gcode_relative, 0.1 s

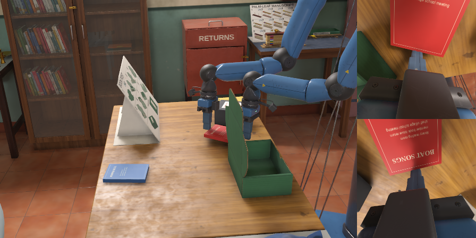R 544 -198 47, 8 12 -99, 67 73 14, 0. L 412 -77 43, 11 8 -99, -67 -73 -13, 0. Base. Camera 935 1335 788, -16 -90 -41, -98 19 -4

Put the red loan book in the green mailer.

T1 G91 G1 X-0.4 Y0.6 Z17.2
T2 G91 G1 X0.0 Y1.0 Z16.9 A0.1 B-0.1 C-0.2 S0.0
